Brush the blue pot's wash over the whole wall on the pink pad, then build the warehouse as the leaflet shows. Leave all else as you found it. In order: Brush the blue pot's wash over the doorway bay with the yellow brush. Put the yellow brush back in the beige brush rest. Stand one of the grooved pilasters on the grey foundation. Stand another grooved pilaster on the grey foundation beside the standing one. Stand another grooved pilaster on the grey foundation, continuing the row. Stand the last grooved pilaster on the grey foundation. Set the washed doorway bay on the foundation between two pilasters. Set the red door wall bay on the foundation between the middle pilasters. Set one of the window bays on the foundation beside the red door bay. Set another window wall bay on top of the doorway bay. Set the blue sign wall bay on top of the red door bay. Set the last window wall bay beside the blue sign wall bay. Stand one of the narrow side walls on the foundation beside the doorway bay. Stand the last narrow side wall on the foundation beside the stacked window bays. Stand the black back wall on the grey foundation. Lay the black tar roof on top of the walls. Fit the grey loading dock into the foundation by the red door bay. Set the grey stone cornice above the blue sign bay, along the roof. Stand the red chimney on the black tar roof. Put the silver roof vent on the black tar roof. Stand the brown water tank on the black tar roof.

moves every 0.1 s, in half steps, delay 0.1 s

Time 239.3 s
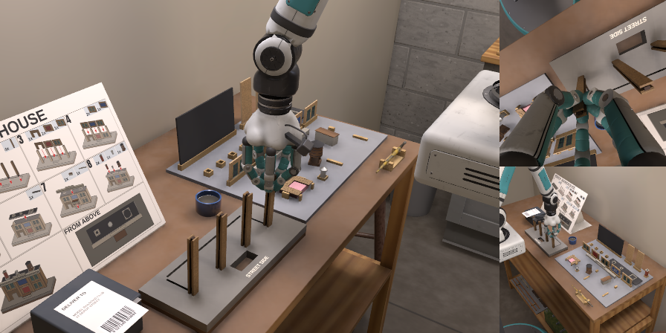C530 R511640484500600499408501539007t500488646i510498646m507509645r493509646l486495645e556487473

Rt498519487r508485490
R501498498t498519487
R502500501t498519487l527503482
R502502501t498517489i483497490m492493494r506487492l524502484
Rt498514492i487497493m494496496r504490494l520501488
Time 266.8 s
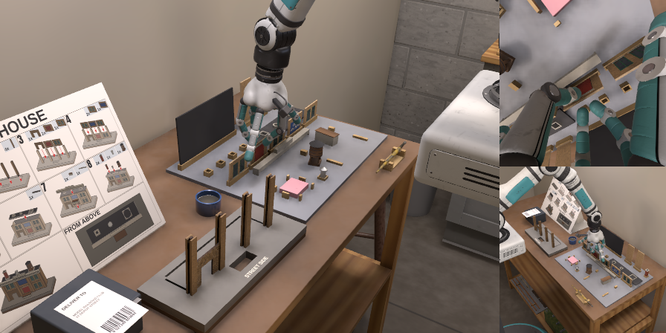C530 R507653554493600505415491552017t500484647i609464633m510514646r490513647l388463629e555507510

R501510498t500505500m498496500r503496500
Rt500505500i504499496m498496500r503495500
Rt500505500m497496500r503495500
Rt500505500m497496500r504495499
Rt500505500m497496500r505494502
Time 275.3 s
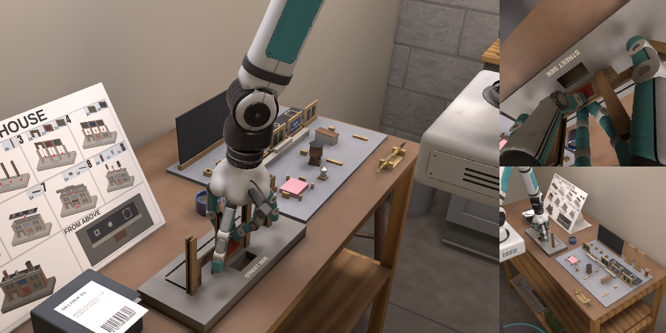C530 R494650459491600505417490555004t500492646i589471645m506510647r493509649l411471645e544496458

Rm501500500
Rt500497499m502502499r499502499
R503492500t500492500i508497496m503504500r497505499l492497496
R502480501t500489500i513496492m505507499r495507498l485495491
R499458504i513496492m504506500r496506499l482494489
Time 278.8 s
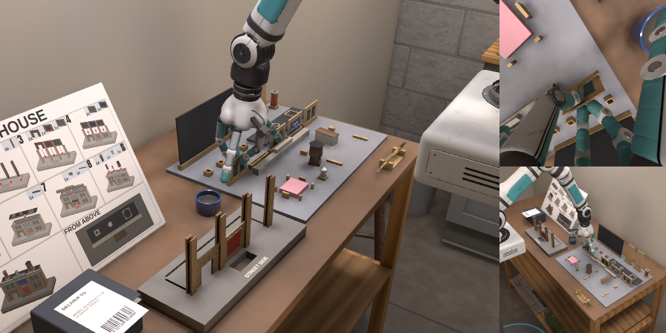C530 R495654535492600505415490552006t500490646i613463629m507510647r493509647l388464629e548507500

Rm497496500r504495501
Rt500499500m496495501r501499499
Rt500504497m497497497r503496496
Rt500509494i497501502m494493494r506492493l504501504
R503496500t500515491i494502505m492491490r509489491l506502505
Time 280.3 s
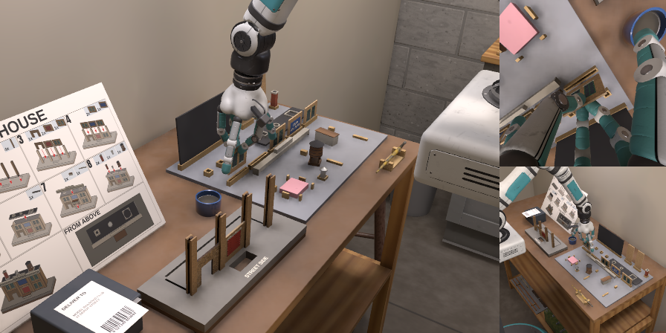C530 R495648534492600505415490552001t500493646i594470643m507508647r494507647l407470643e550503498

R507472460i495501502
R509458437
R512448419
R511444411497502500500
R511444411
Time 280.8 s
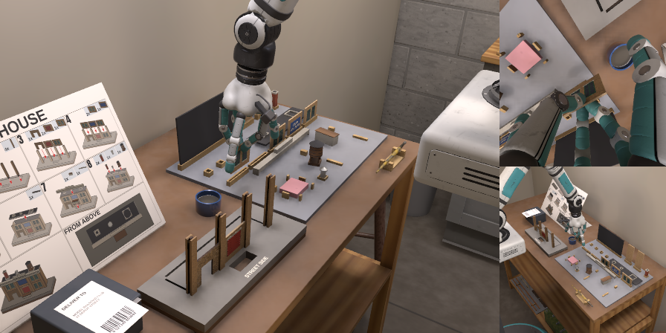C530 R497637517491600505416490553001t500493646i589471645m507508647r494507647l411471645e556491487

R512446412
R513446411497502500500r509488491
R515446409
R516448410497502500500
R521456411496502502500
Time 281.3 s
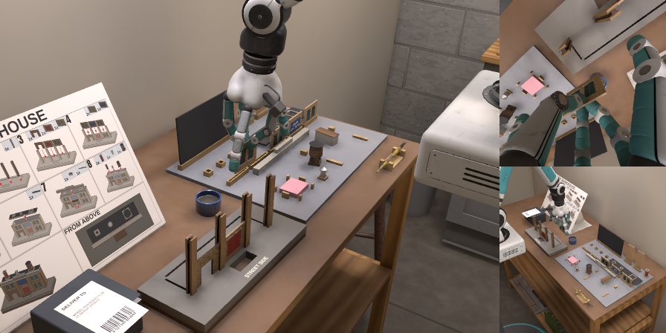C530 R500622492491600504417490554001t500493646i589471645m507508647r494507647l411471645e567480472

R525468415
R527490436497502500500
R526510462
R515510483
hold
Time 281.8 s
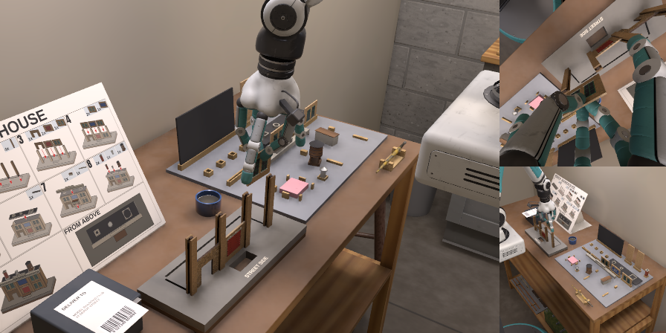C530 R506620477490600502417491556001t500493646i589471645m507508647r494507647l411471645e572477465

R502498501
hold
hold
R503500500
R503500500500498500500m492492494
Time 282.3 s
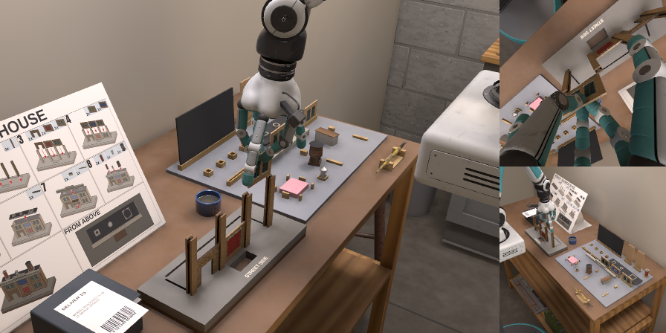C530 R506621477490600502417491556001t500493646i589471645m507508647r494507647l411471645e572477465

R503502500
R502504501
R503506502
R504506501
R506504502
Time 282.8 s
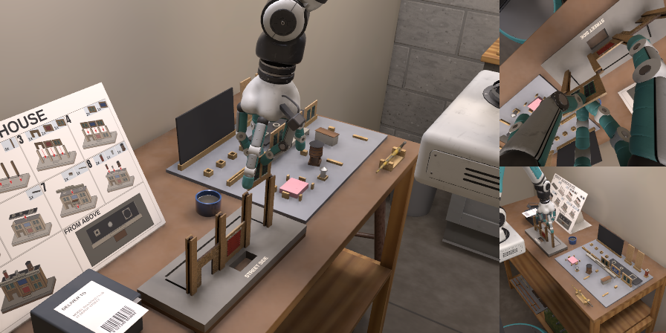C530 R506622477490600502417491555001t500493646i589471645m507508647r494507647l411471645e571477466

R505502504
R503502500504500495500
R499504494510500493500
R498506496t501512493
R500506497t501512493
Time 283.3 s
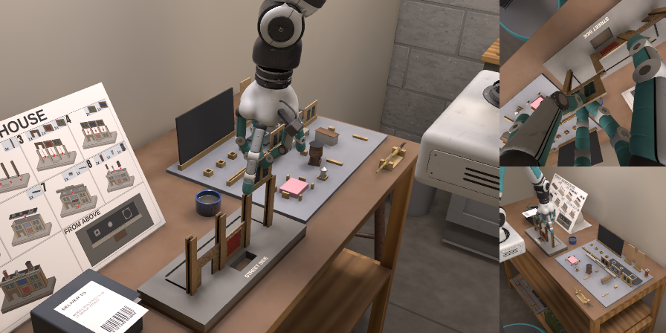C530 R505624476494600507417491554001t500493646i589471645m507508647r494507647l411471645e568478465

R503506500t501512493r510487490
R503506500500500500500
R503504500
R502500501
hold
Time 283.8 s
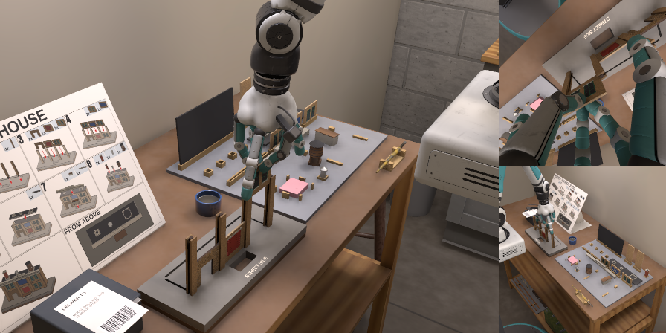C530 R505625476494600507417491554001t500493646i589471645m507508647r495507647l411471645e567479465

hold
R504518501
R504540501
R502558501
R502566501
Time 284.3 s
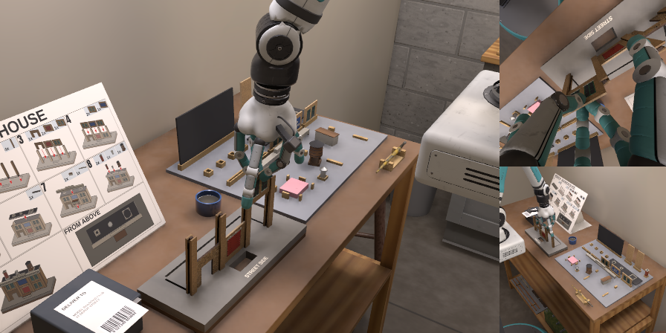C530 R505631476494600507417491554001t500493646i589471645m507508647r495507647l411471645e563481465

R503568500499500502500
R504564501499498502500
R504550501
R504534501
R503516500
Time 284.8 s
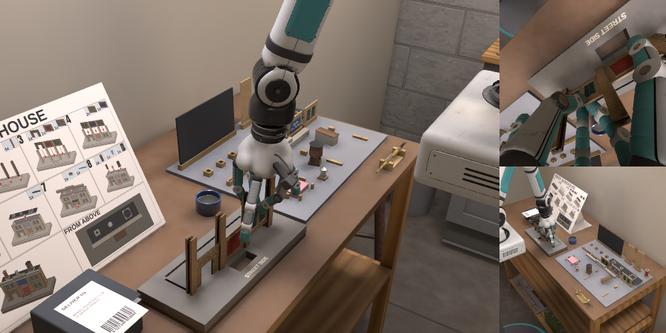C530 R505649476494600506416492554001t500493646i589471645m507508647r495507647l411471645e548492467

hold
hold
hold
R503500502t501506496m496496497r505493495
R503502502t500501500m500499500r500499500
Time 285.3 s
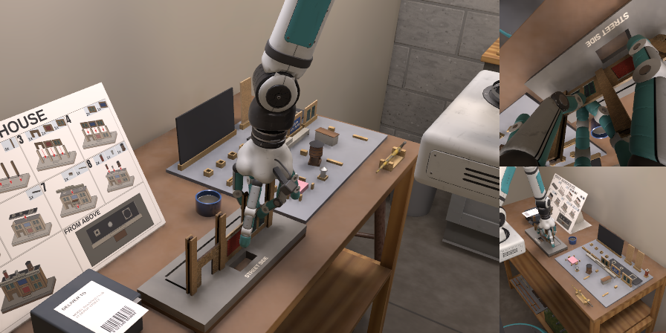C530 R505650476494600506416491554001t500493646i589471645m507508647r494507647l411471645e548493467

Rt500499500m500501500r500501500
R503500500m500501500r500501500
Rt500499499m500501499r500501499
R503498500m501501499r499501499
R502492501t500495499i502500499m502503499r498503499l498499499
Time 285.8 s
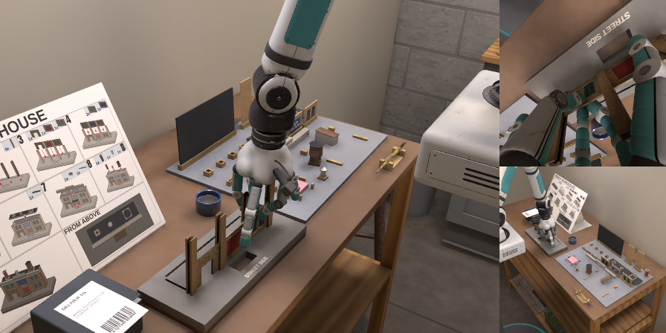C530 R505650476494600506416491554006t500491646i589471645m508510647r493509647l411471645e548493467

R502480501t500490500i511497494m504506500r496505500l488496494
R499458504t500490500i516495491m504507500r495507500l487496492
R495434511m503505500r496505500l487496492
R493414520i512496491m501502500r498503500l488496491
R495402531i509497493l490497492
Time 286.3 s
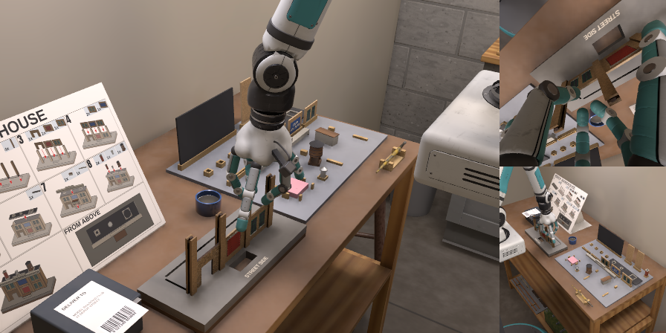C530 R504637478493600506416491554023t500480646i606466636m512516647r488516647l396466636e557485467

R502410551l492497493
R511428573499500502500i504499496
R519460593
R522490605
R522512608
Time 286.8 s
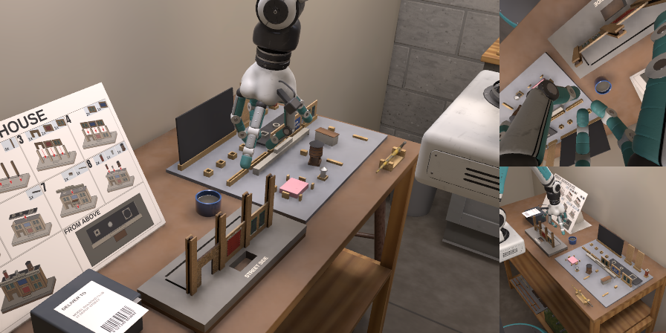C530 R507622499493600505416491554023t500480646i612464630m512516647r488516647l388463630e570479474

R521522607500498500500
R519528606
R520532604
R520534604
R520534604502500501500
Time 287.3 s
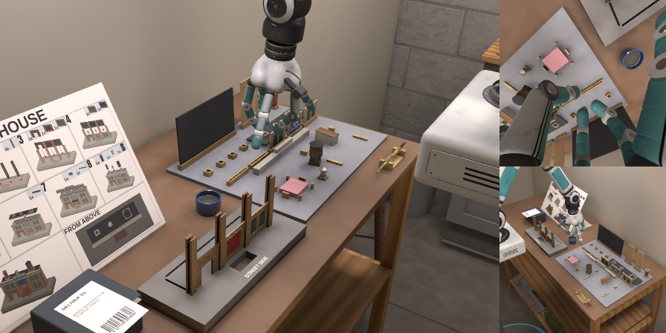C530 R511630528493600504416491553023t500480646i612464629m512516647r488516647l388463629e566486490

R519536603
R520536601
R518540600
R519542599
R519544596
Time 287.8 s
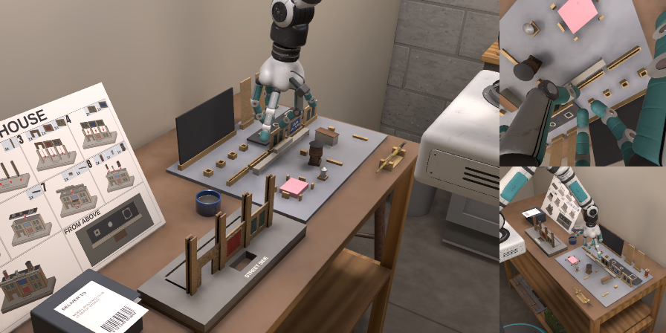C530 R516641556492600504416491553023t500480646i612464629m512516647r488516647l388463629e564498507

R517542592502500501500
R516534573
R513524549
R507512525
hold
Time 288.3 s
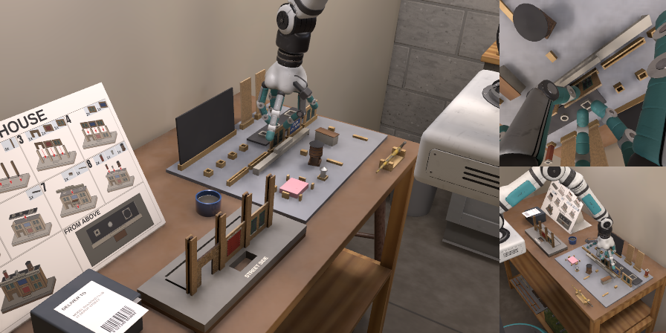C530 R520649573492600504416491553023t500480646i612464629m512516647r488516647l388463629e564508518

hold
hold
hold
hold
R500498497
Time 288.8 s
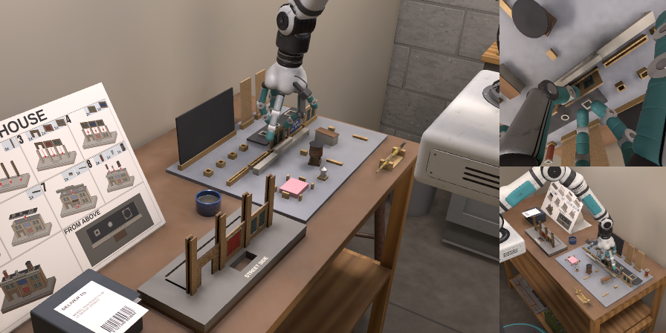C530 R519649573492600505416491553023t500480646i612464629m512516647r488516647l388463629e564508518

R501498496
hold
hold
hold
R501508498t500502501m498497500r502497500
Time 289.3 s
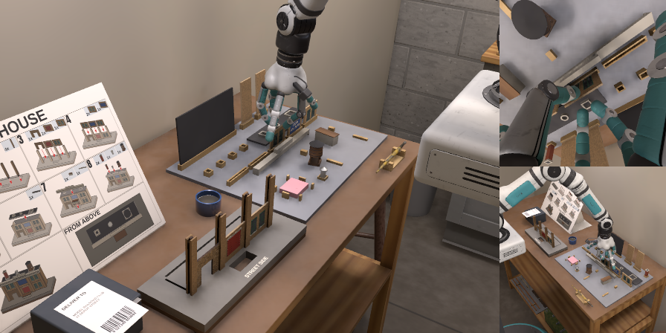C530 R519649573492600505416491553023t500480646i612464629m512516647r488516647l388463629e564508518

R501518498498498499500t500504501m497496500r503496500
R500522497t500504500m497496500r503496500
R498518499t500506500m496496500r503496500
R501510498t500506500m496496500r503496500
Rt500505500m496496500r503495500
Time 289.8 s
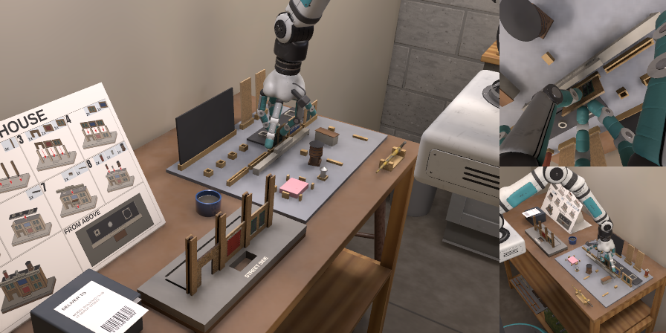C530 R519654573492600504415492552011t500487647i612464629m508511647r492511647l388463629e562512520

Rt500506500m497495500r504495500
Rt500506500m496494500r504495500
Rt500506499m495494501r505494501
Rt500503497m495495498r505495498
Rt500508494i498500502m494493493r506493493l504501503
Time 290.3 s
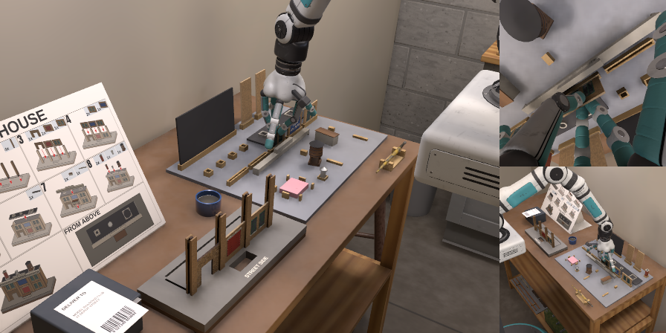C530 R519654573492600504415491552002t500492648i612464629m506508651r493507651l388463629e562512520

R501496498t500512491i496501504m491489489r509489489l506502505
R500486500t500513492i494502505m491490490r509490490l506502505
R502474501t500513493i494502505m491489491r510489491l506502505
R503470500i494502505l506502505
R501474498i494502505l506502504
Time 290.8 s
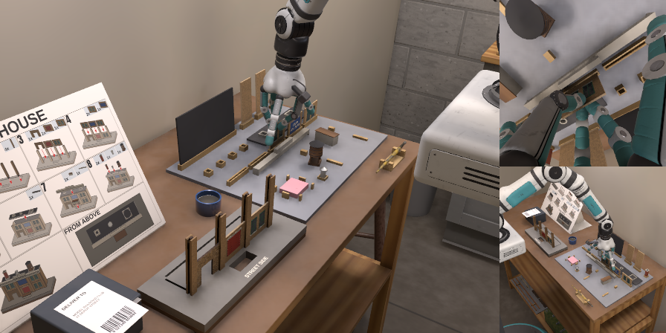C530 R519651573492600504415491552001t500493646i606465634m506507648r494507648l395466635e563510519

R501484498i494502504m491488491r509488491l506502504
Ri494502504l506502504
R503498500498500499500i494502504l506502504
Ri493502504l507502504
Ri493502504l507502504
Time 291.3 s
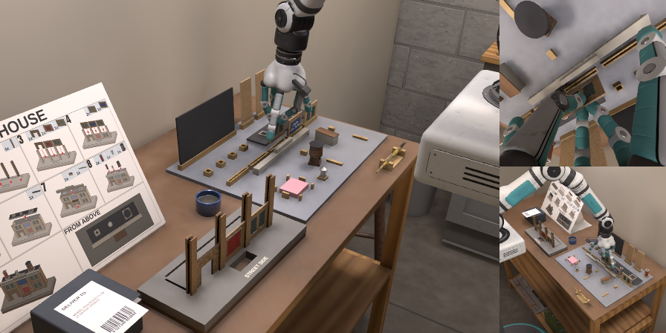C530 R519648573493600503415492552001t500494646i597469641m506507648r494507648l405469642e564508518

R499498494
R490488480i495502503l504502502
R480474460
R469462438
R462456420
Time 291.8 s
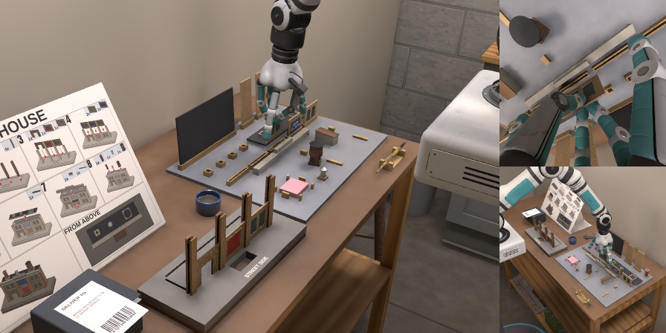C530 R514643565493600504415492552001t500494646i590471645m506507648r494507648l411471645e562503512

R459454410
R461456407
R465460405499502502500
R468462405
R471464402
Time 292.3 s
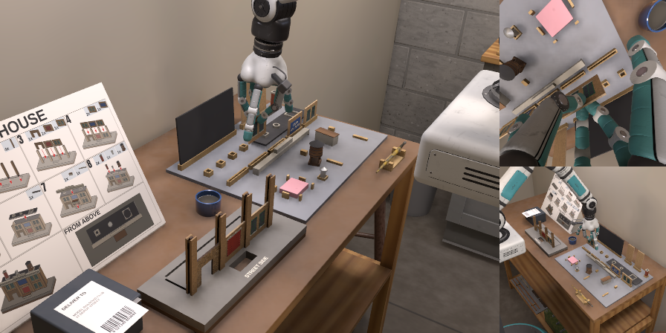C530 R504632540492600504416491553001t500494646i590471645m506507648r494507648l411471645e561492496

R472468400496500502500
R474470399
R477470399
R478470397499500502500
R480472399498500503500
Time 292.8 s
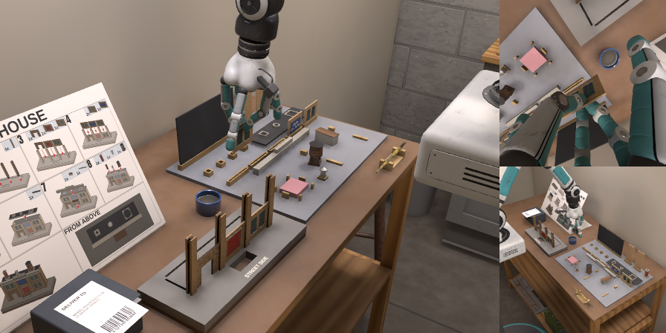C530 R496624512491600503416491553001t500494646i589471645m506507648r494507648l411471645e562485481

R480474399
R480474399496502502500
R481476397
R483476398t500512492m490489491r510489491
R484476397
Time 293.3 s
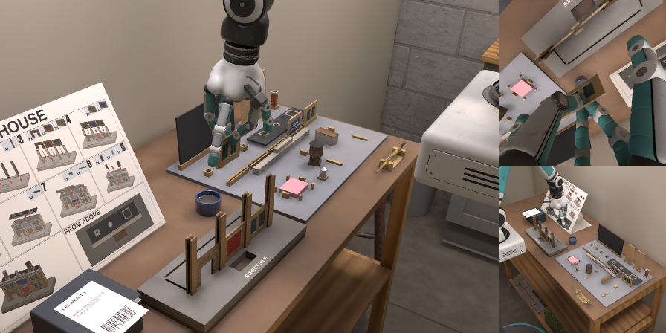C530 R490618483490599502417491554001t500494646i589471645m506507648r494507648l411471645e564481468

R484478397496500502500
R482482395
R484490397498502503500
R487504399
R491518404496500502500
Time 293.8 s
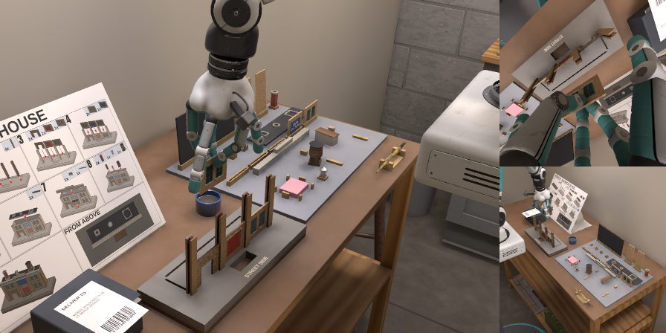C530 R485615454488599501417490555001t500494646i589471645m506508648r494508648l411471645e564480457

R495528429
R499530457
R501518481
hold
hold
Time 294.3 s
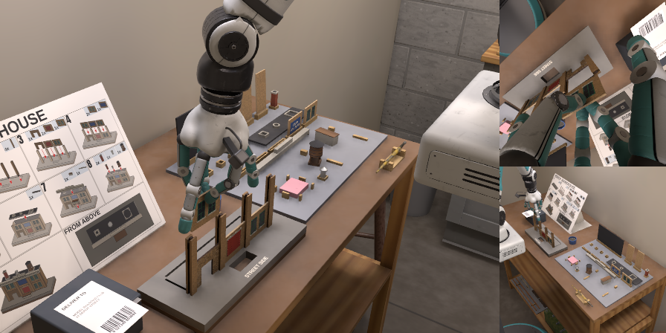C530 R483621443488599499417490555001t500494646i589471645m506508648r494508648l411471645e560483453

hold
hold
hold
R503498502
hold
